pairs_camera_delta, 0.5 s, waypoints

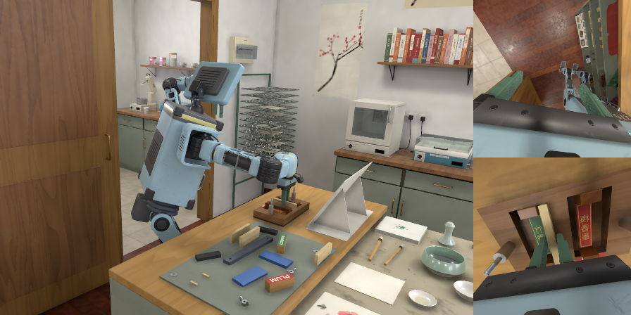R 244 217 1855, -4 97 26, -58 18 -79, 20. L -115 -269 2297, -4 96 26, 33 26 -91, 110. Base. Camera 742, 4 -96 -26

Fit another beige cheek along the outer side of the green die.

R: position x=+11 y=-59 z=-55 rotation rx=+0.4 ry=-7.1 rz=-2.1 grip=+2 | L: position x=+0 y=+0 z=+0 | base forward=+0 left=+0 turn_left=+0.0
